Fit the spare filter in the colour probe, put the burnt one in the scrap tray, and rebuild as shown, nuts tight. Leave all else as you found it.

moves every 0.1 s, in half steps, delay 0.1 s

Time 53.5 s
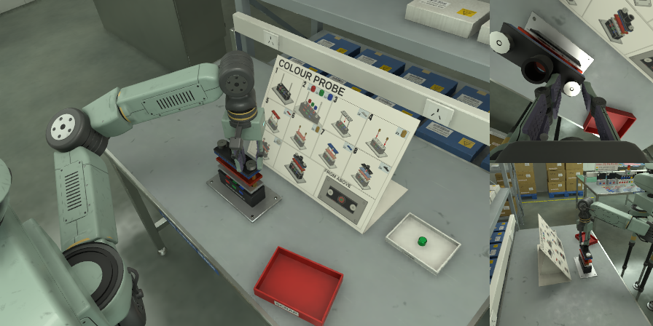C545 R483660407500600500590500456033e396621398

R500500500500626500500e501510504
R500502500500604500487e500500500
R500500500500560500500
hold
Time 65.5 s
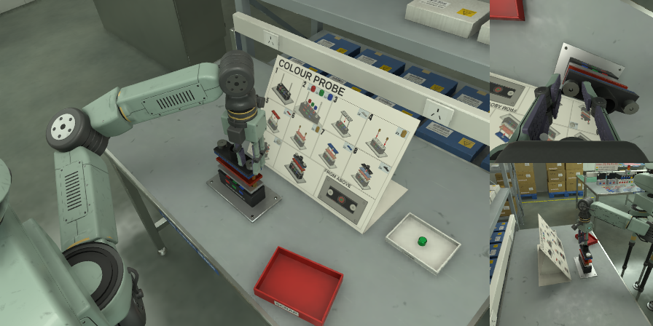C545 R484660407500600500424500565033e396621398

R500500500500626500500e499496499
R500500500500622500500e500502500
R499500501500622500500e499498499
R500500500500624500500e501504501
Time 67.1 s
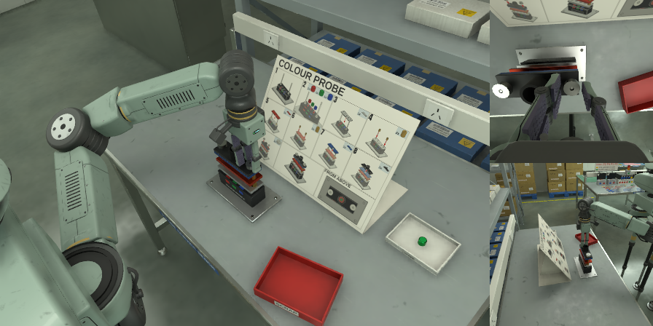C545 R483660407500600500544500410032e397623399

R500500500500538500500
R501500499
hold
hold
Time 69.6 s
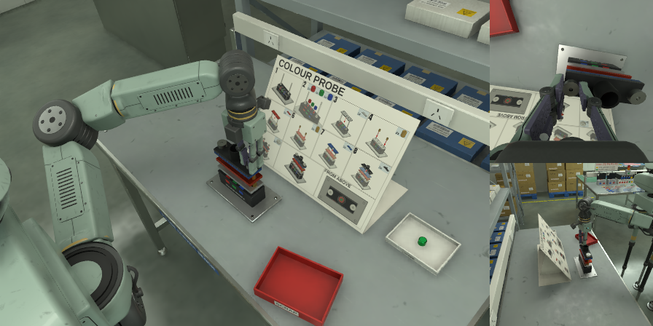C545 R483660407500600500411500546023e395613395

R500500500500374500500e499498499
R500500500500376500500e499498499
R500500500500376500500e499492496
R500500500500376500500e499504501
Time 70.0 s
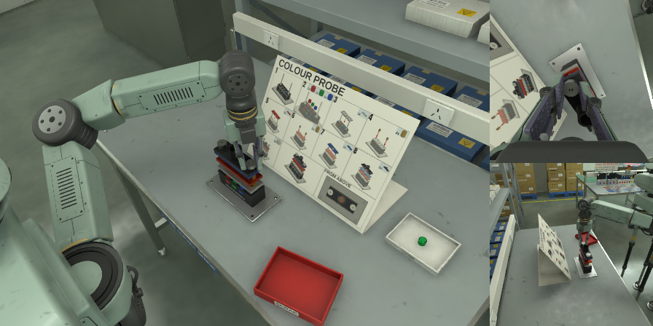C545 R484660407500600500408500460023e395612394

R499500501500376500500e499494496
R499500501500378500500
R499500501500416500500
R499500501500464500500
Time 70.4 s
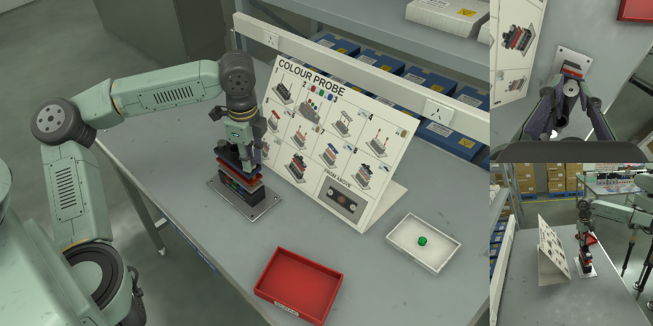C545 R484660407500600500470500405023e395608392

hold
hold
R499500501500500500510
hold
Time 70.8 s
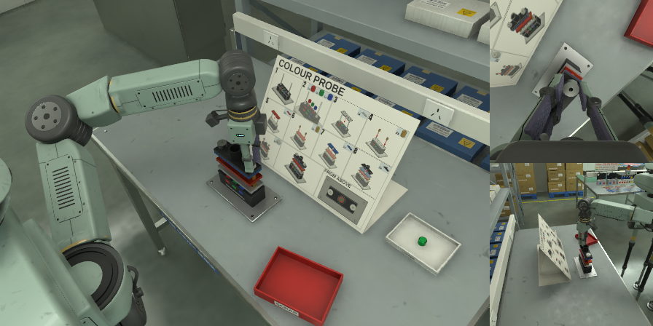C545 R484660407500600500478500402023e395608392

hold
hold
R500500500501504501500
R500500500501542501500
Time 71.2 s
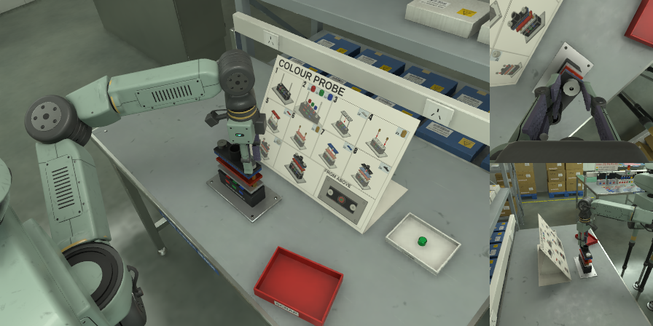C545 R483660407500600500478500402033e395608392

R500500500500588500500
R501500499499616499500e504552527
R500500500500624500500
R500500500500626500500
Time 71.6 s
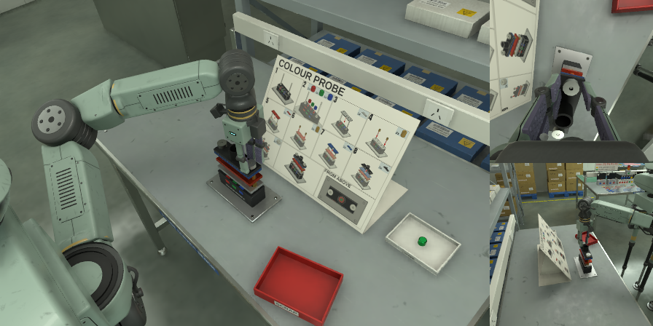C545 R484659407500600500426500433033e395616396

R500500500500626500500
R500502500500626500500e504516507
R500502500501626501500
R500500500501624501500e499494499
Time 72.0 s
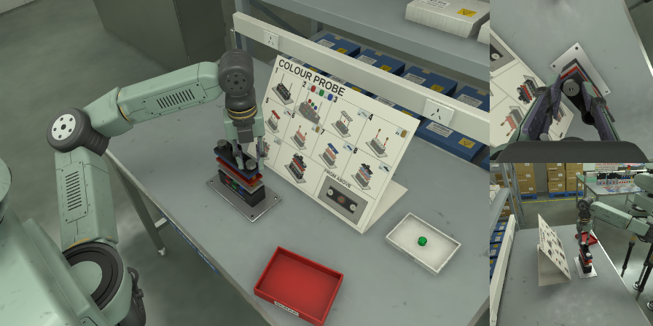C545 R484660407500600500401500516033e396621398

R500500500500624500500e500500500
R500500500500624500500e496492496
R500500500500622500500e499506501
R500500500500624500500e499496499
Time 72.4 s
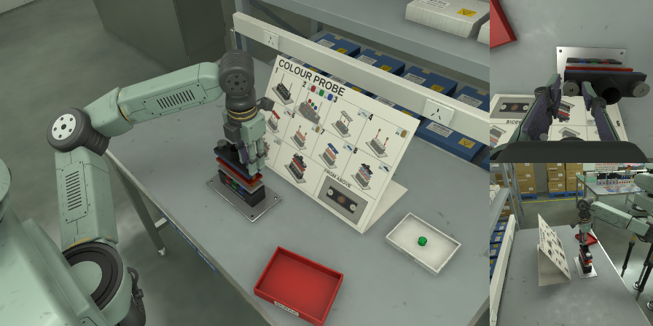C545 R484660407500600500450500587033e396621398

R500500500500624500500e499504501
R500500500500624500500e497494497
R500500500500624500500e501504501
R500500500500624500500e499496499
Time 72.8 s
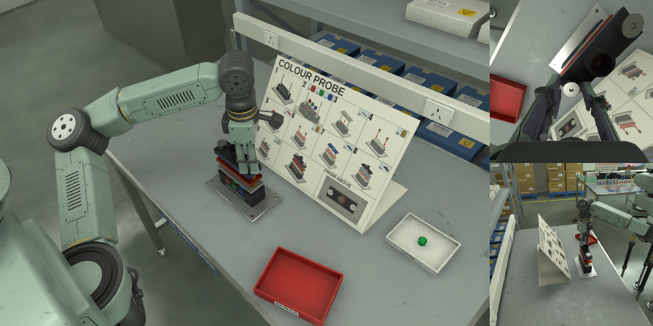C545 R484660407500600500525500597033e396621398

R500500500500624500500e501504501
R500500500500624500500e497494497
R500500500500624500500e501504501
R499500501500626500500e499496499
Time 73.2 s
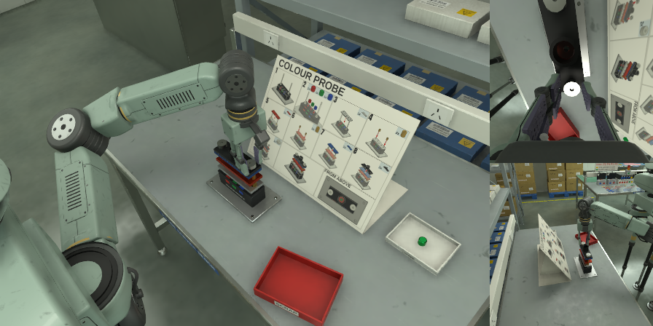C545 R484660407500600500591500542033e396621398

R500500500500626500500e501504501
R500500500500624500500e500494497
R500500500500622500500
R500500500501622501500e504508504
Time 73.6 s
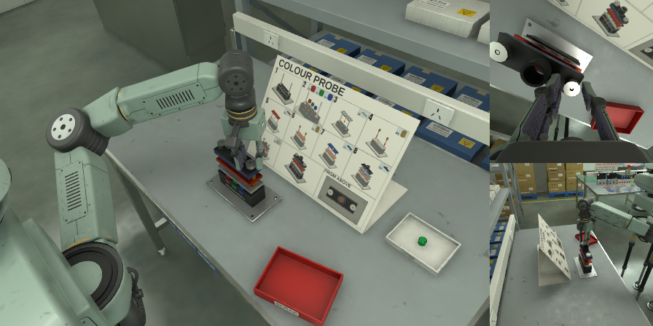C545 R483660407500600500584500446033e396622398

R500500500500620500481e501502501
R501500499500586500500
R500500500500540500500
hold
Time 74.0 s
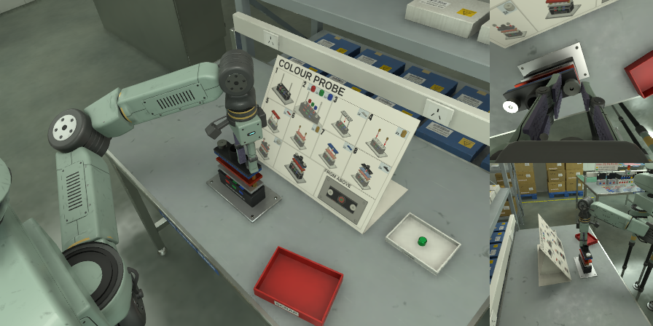C545 R484660407500600500529500404025e397623399

hold
hold
hold
hold
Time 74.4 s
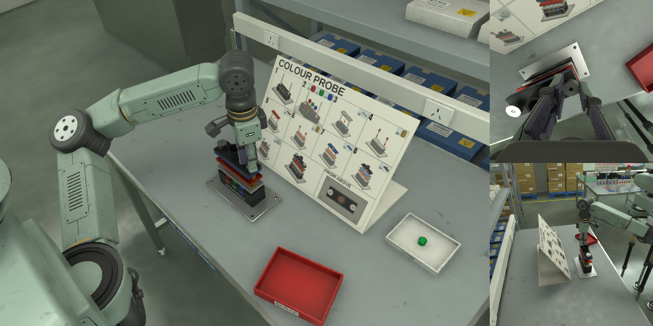C545 R484660407500600500528500404023e397623399

R499500501500496500500
R499500501500458500500
R499500501500412500500
R499500501500384500500e491454480
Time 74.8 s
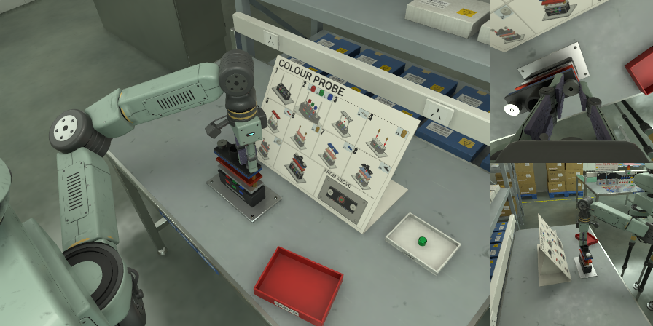C545 R484660407500600500545500411023e396620398

R499500501500374500500
R499500501500372500500
R499500501500374500500e498480490
R499500501500374500500e500500500
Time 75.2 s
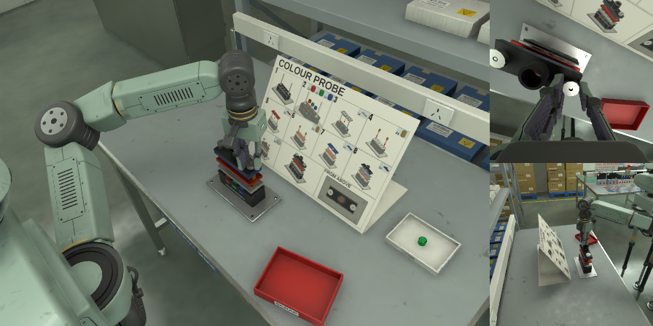C545 R484660407500600500598500478023e395612394

R499500501500374500500e500500500
R497500500500374500500e500504503
R497500500500374500500
R497500500500376500500e499498499
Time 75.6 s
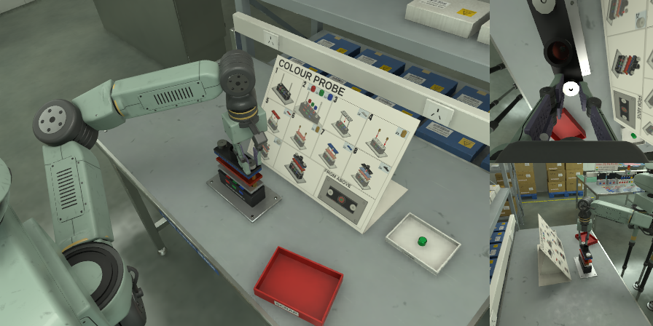C545 R484660407500600500578500562023e395612394

R497500500500376500500e499498499
R497500500500374500500e499506501
R497500500500376500500e497502500
R499500499499376499500e497502500
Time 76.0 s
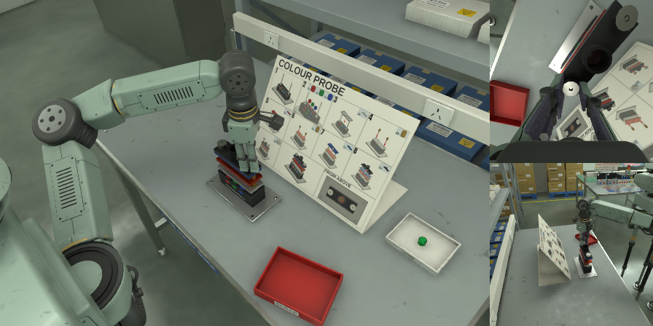C545 R484660407500600500502500600023e395612394

R499500499500374500500e499504501
R499500499500374500500e499498499
R499500499500376500500e499504501
R499500499500374500500e500500500
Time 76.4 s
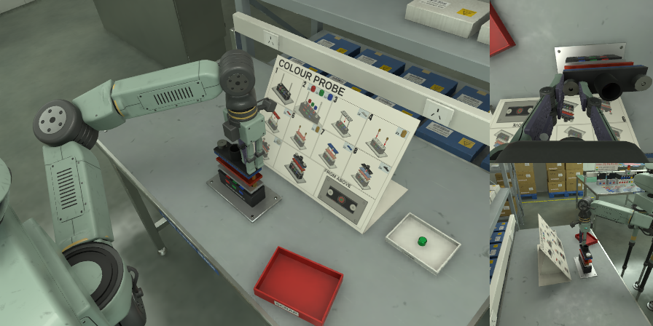C545 R484659407500600501423500564023e395612394

R499500499499376499500e499504501
R499500499499376499500e499492496
R500500500499378499500e499498499
R500500500500374500500e501502501
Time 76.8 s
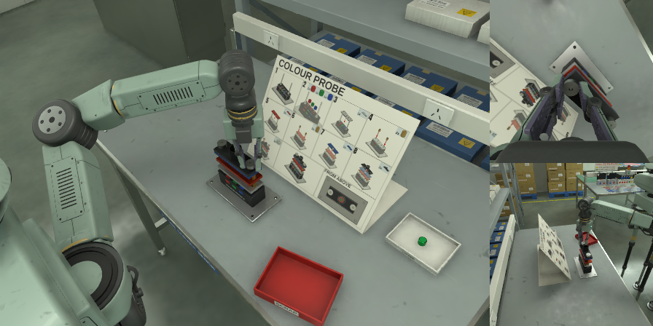C545 R483659407500600500402500481023e395612394

R500500500500378500500e500500500
R501500499500376500500
R500500500500378500500e500488494
R500498500500416500500
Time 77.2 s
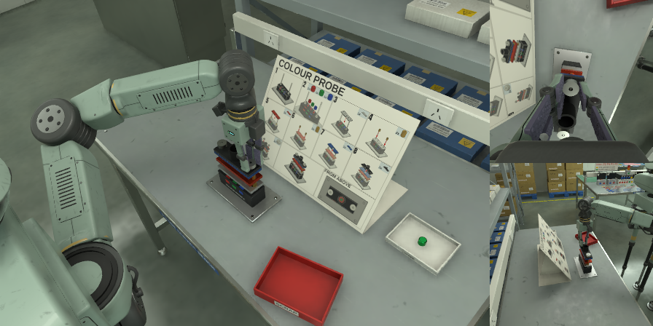C545 R483659407500600500452500412023e395609393

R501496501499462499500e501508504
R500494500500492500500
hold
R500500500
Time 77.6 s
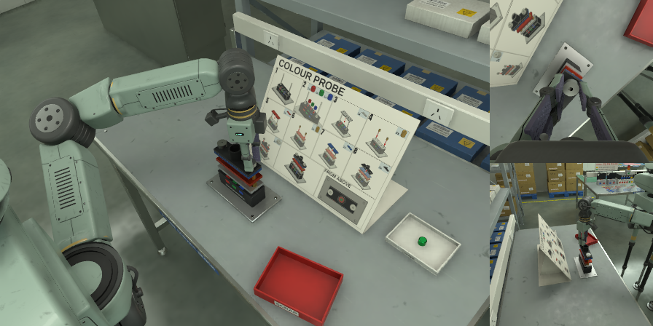C545 R484659407500600500478500402023e395610393

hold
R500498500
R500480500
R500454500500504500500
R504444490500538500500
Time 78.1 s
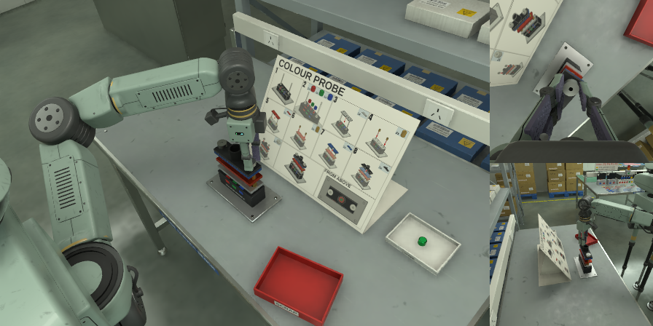C545 R483656407500600500478500403023e395609393

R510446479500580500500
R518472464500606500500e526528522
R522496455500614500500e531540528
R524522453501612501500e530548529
